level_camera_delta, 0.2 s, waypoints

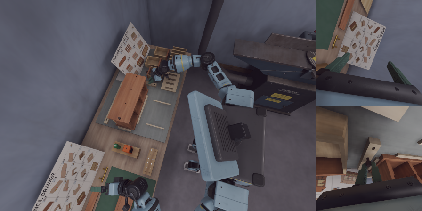R -107 1114 676, -60 79 -14, 23 0 -97, 14. L -297 840 -89, -89 46 -3, -46 -89 -2, 110. Base. Camera 1182, -3 92 38, 100 3 0

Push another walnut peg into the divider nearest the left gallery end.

R500470500500500500486 L501500499 B500500500
